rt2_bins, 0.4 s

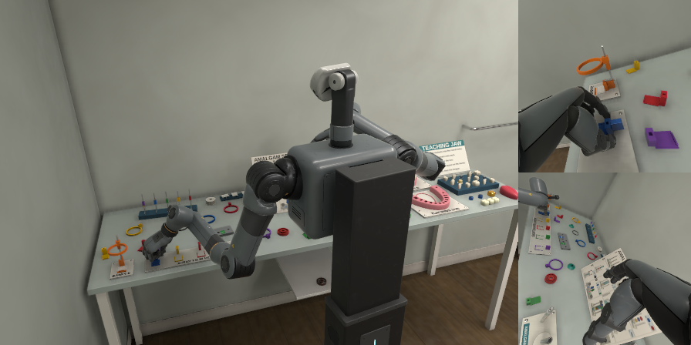R 481 -201 1169, 0 0 -100, 77 64 0, 96, tips 17 -13 122, 29 106 123, 6 107 125, -18 107 121. L 492 541 881, 30 2 -95, 17 -98 3, 16, tips 17 -24 123, 26 -69 125, 6 -44 75, -13 -40 66. Base. Camera -822 576 1754, 86 -32 -40, -37 -93 -4

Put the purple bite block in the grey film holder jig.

0 128 128 128 128 128 128 0 128 128 128 128 128 128 128 128 128 128 128 128 129 128 129 128 128 128 212 128 128 128 128 128 128 128 128 128 128 128 128 128 128 128
